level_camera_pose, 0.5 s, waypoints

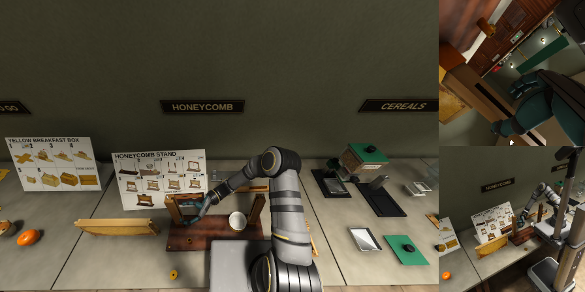R -144 632 256, -100 0 -2, 2 -1 -100, 53, tips 12 7 105, 20 72 106, 5 72 105. Base. Head 0 45. Camera 784, 0 71 71, 100 0 0
R464658314400500498502499400053t500500500i500500500m500500500 B500500500 E500500

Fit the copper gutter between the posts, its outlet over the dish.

R469611318400499505495499400072t500490500i500509500m500509500
